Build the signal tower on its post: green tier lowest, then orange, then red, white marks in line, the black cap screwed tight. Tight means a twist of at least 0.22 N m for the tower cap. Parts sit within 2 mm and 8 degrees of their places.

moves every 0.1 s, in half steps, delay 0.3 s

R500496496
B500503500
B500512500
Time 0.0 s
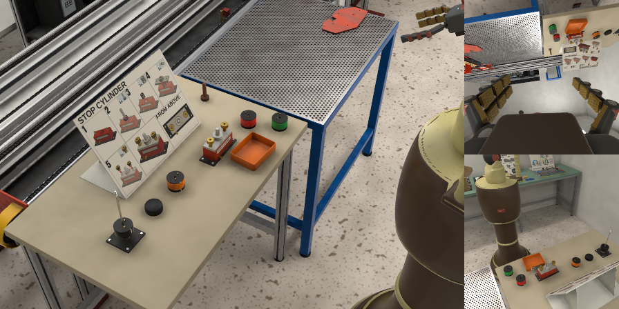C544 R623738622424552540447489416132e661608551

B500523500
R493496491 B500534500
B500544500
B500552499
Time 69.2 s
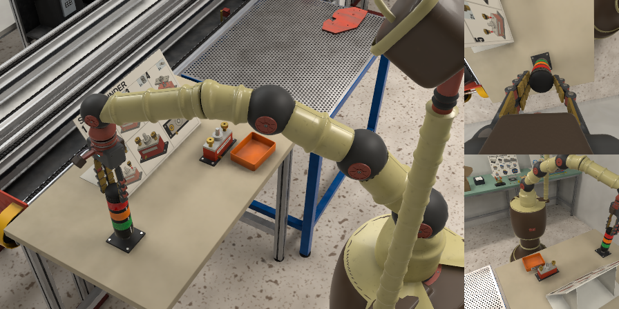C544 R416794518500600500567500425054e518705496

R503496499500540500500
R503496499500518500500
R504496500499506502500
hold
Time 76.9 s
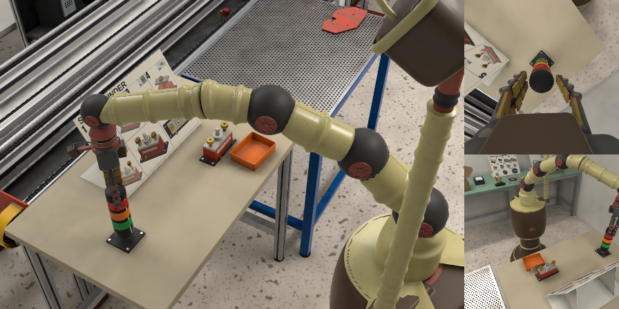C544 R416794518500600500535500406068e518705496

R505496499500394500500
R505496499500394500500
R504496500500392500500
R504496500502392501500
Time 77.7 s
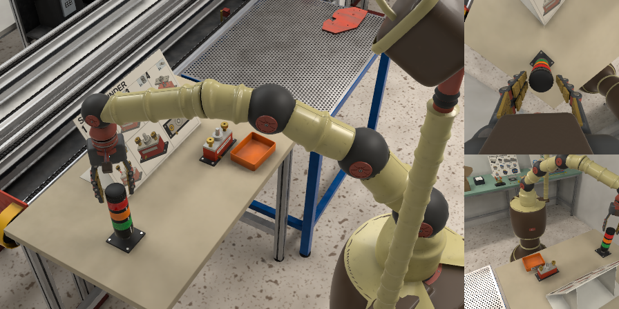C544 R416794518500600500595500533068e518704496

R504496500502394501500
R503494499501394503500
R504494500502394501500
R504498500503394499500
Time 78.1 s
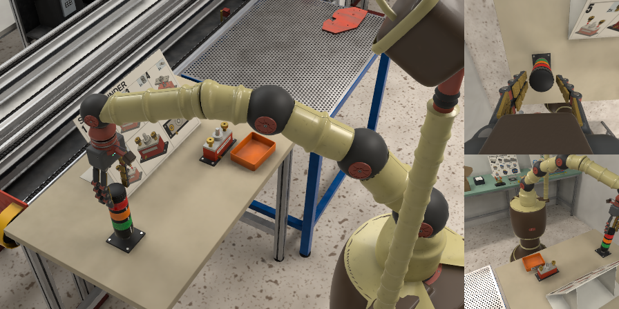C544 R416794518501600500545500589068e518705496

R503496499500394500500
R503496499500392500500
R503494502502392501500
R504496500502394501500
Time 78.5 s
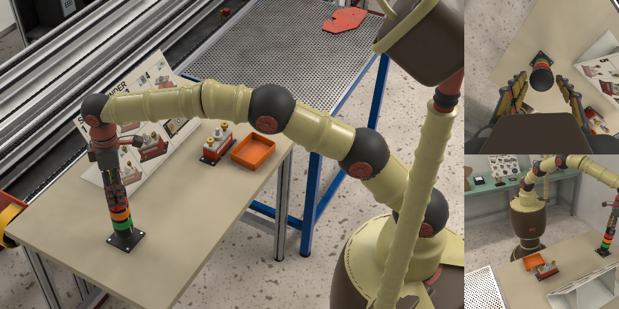C544 R416794518500600500469500595068e518704496

R504496498502394501500
R503496499500394500476
R503496499500400500500
R504496500502412501500
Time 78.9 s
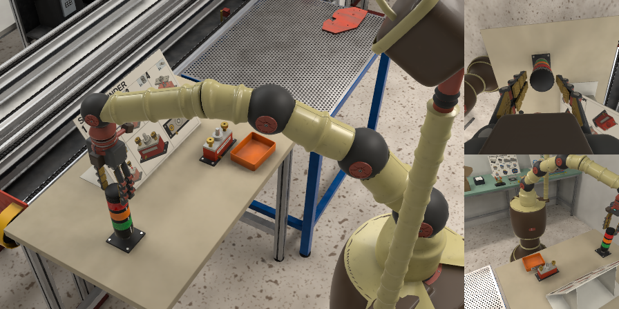C544 R416793518500600500416500555068e518704496

R504496500502446501500
hold
R503496499500498500500
hold
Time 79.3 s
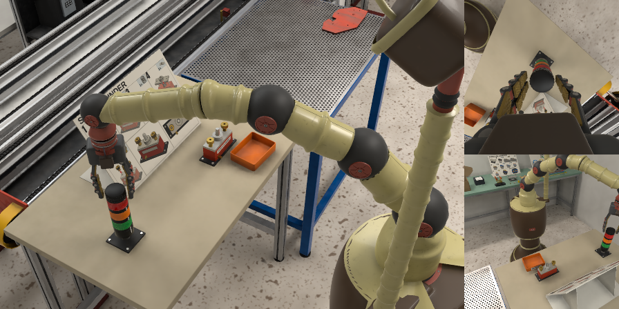C544 R416794518500600500401500486066e518705496

hold
hold
R504496500500540500500
R504498500500580500500
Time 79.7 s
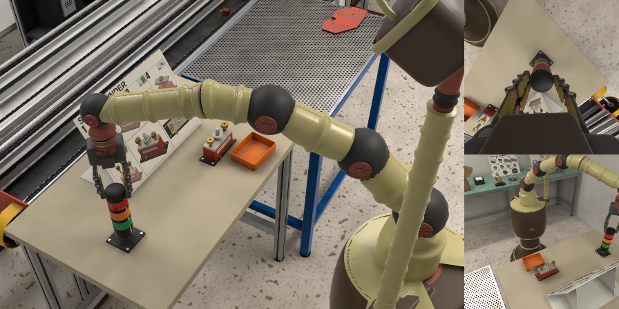C544 R416793518500600500403500477054e518705496

R504498500498602499500
R504498500497608501500
R506498501497612501500
R507498500500614500500
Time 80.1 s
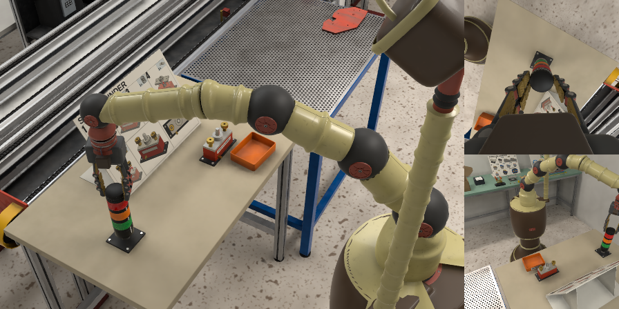C544 R416793518500600500401500514054e518705496

R507498500500614500500
R505498499498614499500
R507498500498614499500
R507498500498614499500
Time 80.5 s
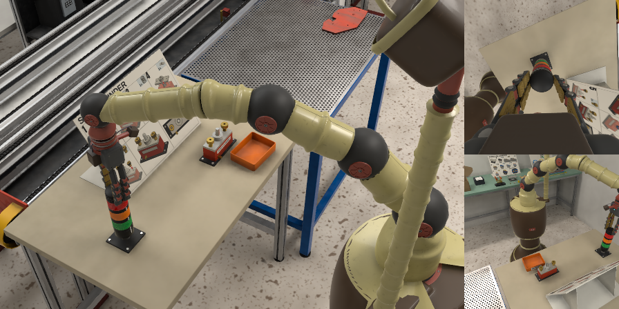C544 R416793518500600500442500582054e518704496

R505498499498614499500
R505498499497614501500
R505498499497612501500
R505498499497612501500
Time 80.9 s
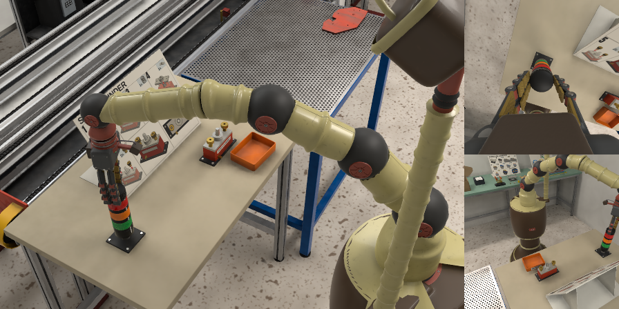C544 R416793518500600500521500598053e518704496

R504498500497614501500
R504498500497614501500
R504498500497614501500
R505498499497614501500
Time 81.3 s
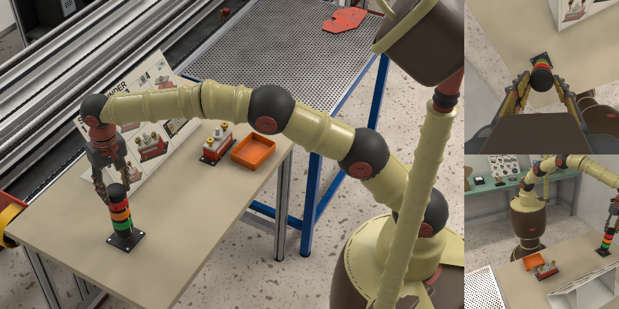C544 R416793518500600501586500551053e518704496

R505498499499614502500
R505498499499614502500
R505498499499614502500
R507498500499612502500
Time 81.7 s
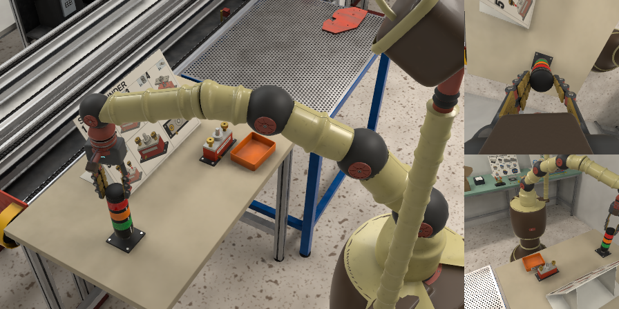C544 R416793518501600500596499471053e518705496

R507498500499606502500
R505498499500596500515
R505498499500570500500
R505498499500542500500
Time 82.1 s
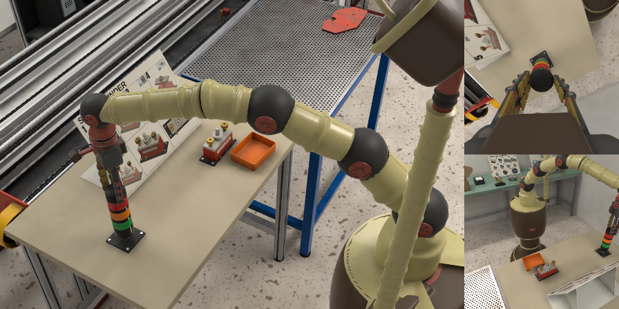C544 R416794518500600500544500410053e518705496

R505498499500518500500
hold
hold
hold
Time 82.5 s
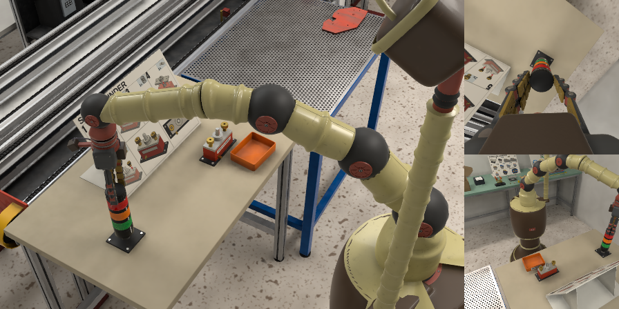C544 R416794518500600500501500400054e518704496

hold
hold
R504496500500464500500
R504496500500426500500
R504496500500404500500
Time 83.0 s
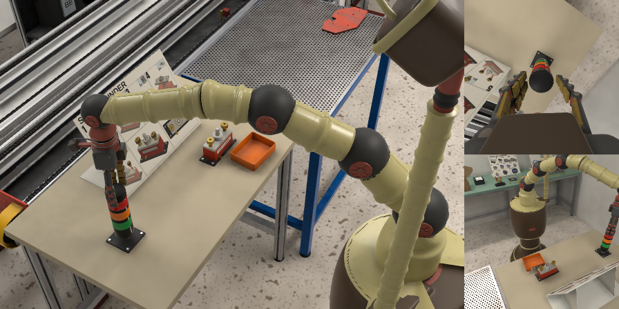C544 R416794518500600500501500400068e518704496

R504494500502396501500
R503494499502394501500
R503494499502394501500
R504496500500394500500
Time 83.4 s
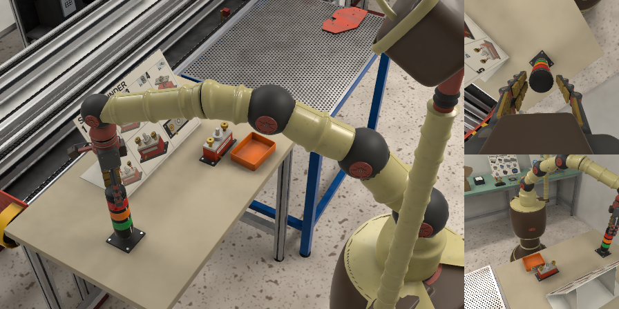C544 R416794518500600500534500406068e518705496

R504496500500394500500
R504496500502394501500
R504496500502392501500
R504496500503392499500
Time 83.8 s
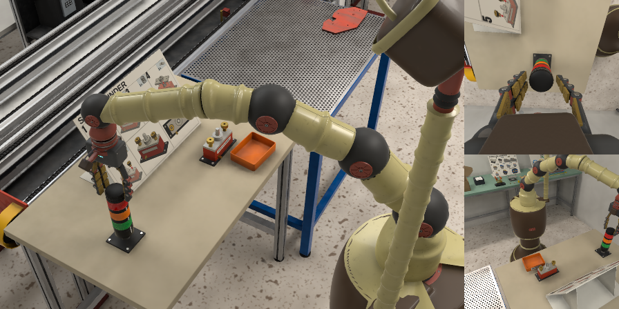C544 R416794518500600500594500466068e518704496

R503496499503394499500
R503496499500394500500
R504496500500394500500
R504496500502394501500
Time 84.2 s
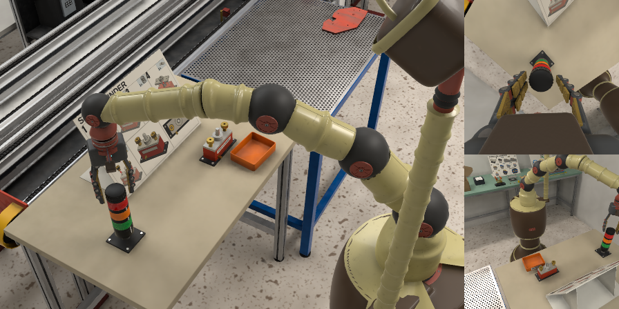C544 R416794518500600500591500542068e518704496

R503496499502394501500
R503494499502394501500
R504496500501394498500
R504496500501394498500
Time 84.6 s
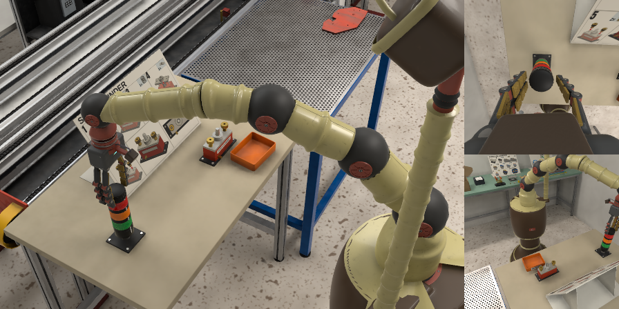C544 R416794518500600500536500593068e518704496

R503496499502394501500
R503494499501392503500
R504494500502392501500
R504496500500394500500
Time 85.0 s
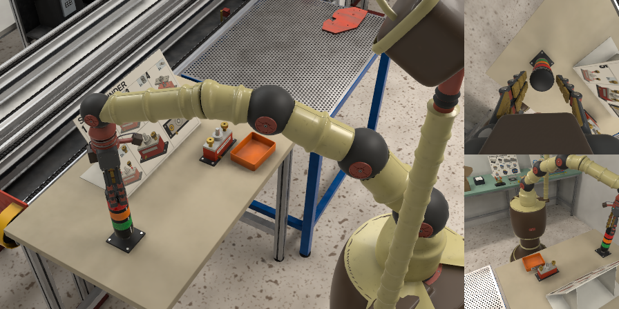C544 R416794518501600500460501592068e518705496

R503498499500396500475
R503498499502400501500
R504496500502412501500
R505494499500446500500
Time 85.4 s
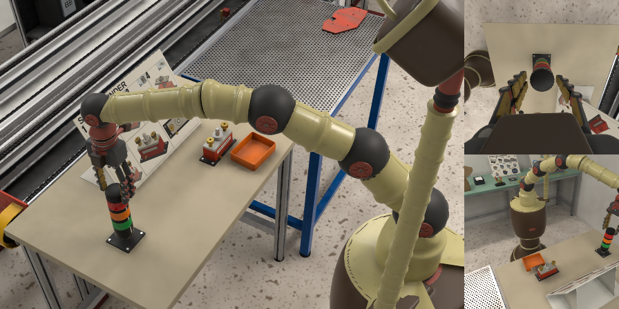C544 R416793518500600500407500537068e518705496

R504494500500480500500
hold
hold
hold
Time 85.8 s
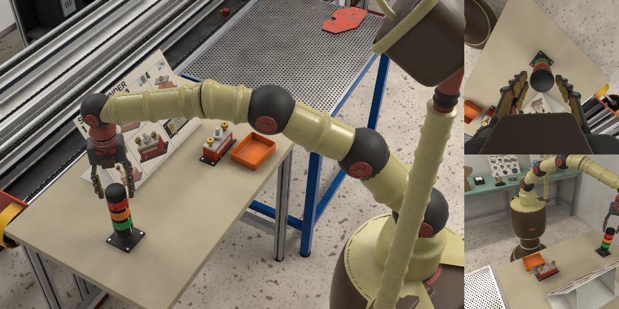C544 R416793518500600500402500478063e518705496

hold
R506498501500536500500
R506498501500574500500
R506498501500596500500
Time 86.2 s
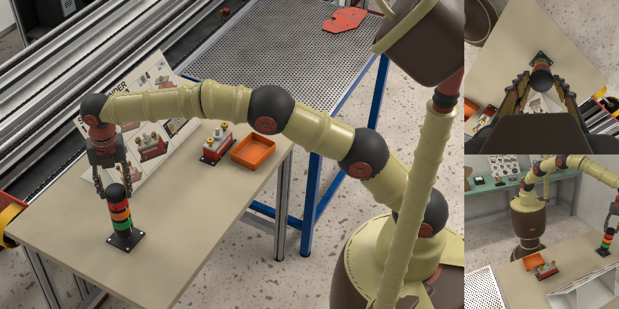C544 R416793518500600500403500477054e518705496

R506498501498602499500
R506498501497604501500
R507498500498606499500
R507498500500606500500
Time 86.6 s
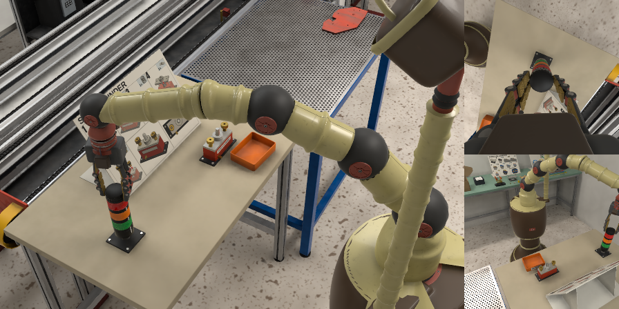C544 R415793518500600500402500519054e518705496

R507498500498606499500
R507498500498606499500
R507498500498606499500
R507498500498606499500
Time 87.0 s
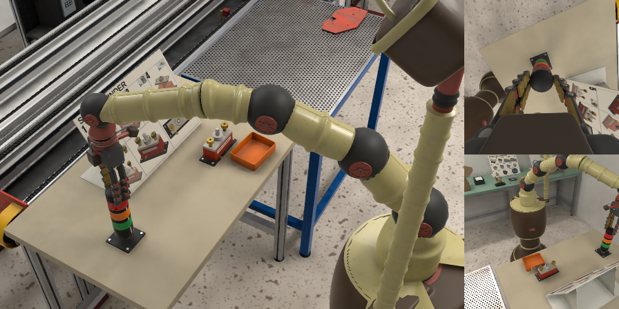C544 R415793518500600500441500581054e518704496

R507498500498608499500
R507498500496608500500
R507498500496606500500
R505498499497606501500
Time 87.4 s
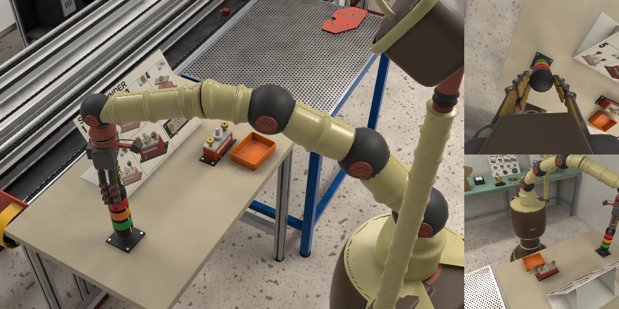C544 R415793518500600501503499600054e518704496

R505498499497606501500
R505498499497606501500
R505498499497604501500
R505498499499600502500
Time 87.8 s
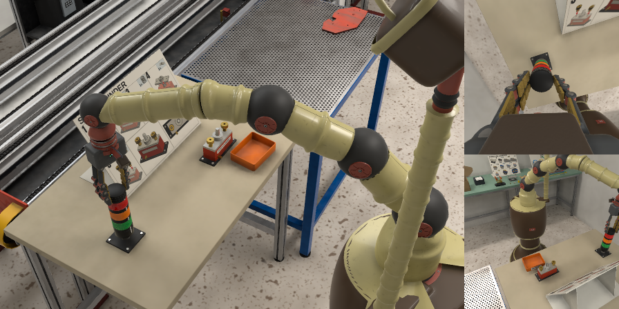C544 R416793518500600501578499563054e518705496

R505498499499594502500
R505498499499584502500
R505498499499574502500
R505498499499564502500
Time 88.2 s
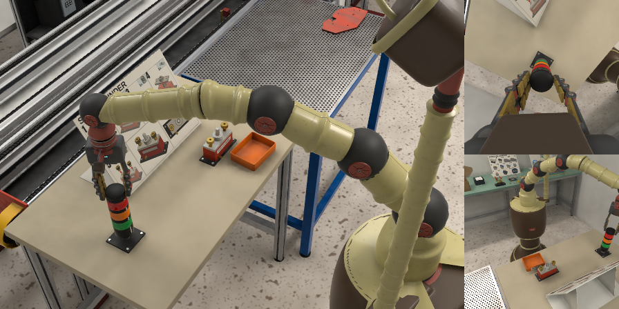C544 R416793518501600500600499494054e518705496

R505498499499558502500
R505498499499552502500
R504498500499544502500
R504498500500536500500
